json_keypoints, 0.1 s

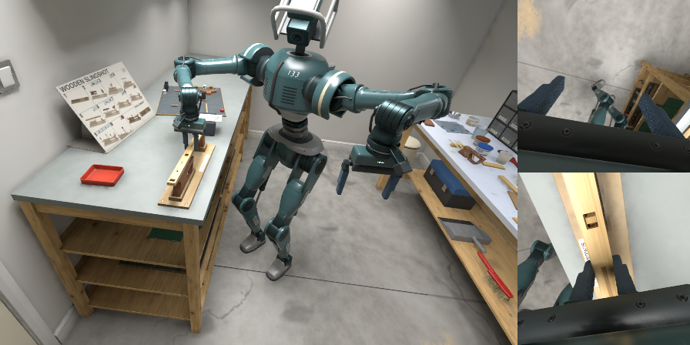R 465 -112 107, 0 1 -100, 67 -74 0, 27. L 353 535 268, -1 0 -100, 71 -71 -1, 110. Base. Camera 950 720 690, -59 -55 -58, -73 68 10
{"right": {"points": [464.4, -112.5, 227.2, 448.8, -94.2, 107.3, 480.4, -128.8, 107.1]}, "left": {"points": [353.7, 534.7, 387.7, 398.6, 489.3, 267.1, 306.7, 581.3, 268.3]}, "base": [0.0, 0.0, 0.000]}

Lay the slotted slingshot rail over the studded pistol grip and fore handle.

{"right": {"points": [464.2, -112.6, 223.2, 452.5, -98.4, 103.3, 476.6, -124.7, 103.1]}, "base": [0.2, 0.2, 0.000]}
